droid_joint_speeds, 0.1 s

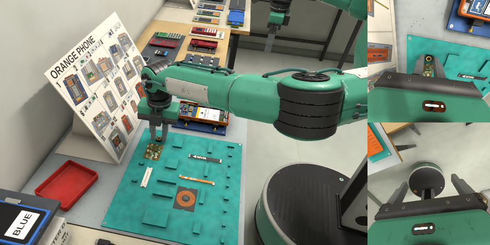R joints 92 36 -79 124 97 -99 88, 439 -104 959, 0 0 -100, 0 -100 0, 110. L joints 99 50 -115 78 100 -73 -55, 676 405 822, 1 0 -100, -99 -16 -1, 23. Torso joints 537. Base. Camera 423 982 1406, 23 -73 -64, -94 -34 6

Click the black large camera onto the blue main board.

[0.00, 0.00, 0.00, 0.00, 0.00, 0.00, 0.00, 0.00, -0.02, -0.01, 0.00, -0.03, 0.01, 0.00, -0.02, 1.00, 0.000, 0.000, 0.000, 0.00]
